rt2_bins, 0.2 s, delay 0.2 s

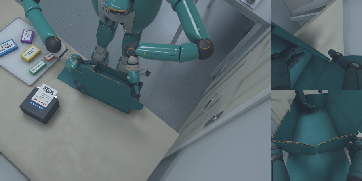R 477 23 884, 12 86 -50, 99 -13 1, 126, tips 0 -86 138, 12 84 140, -12 81 142. L 508 253 918, 56 37 -74, 61 43 67, 61, tips 0 38 145, 12 -43 147, -12 -37 147. Base. Camera 992 248 1963, -45 0 -89, -34 93 17

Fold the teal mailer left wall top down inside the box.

0 128 128 128 128 128 128 1 128 128 128 128 128 128 128 128 128 128 125 128 127 132 104 161 128 128 128 128 128 128 128 128 128 128 128 128
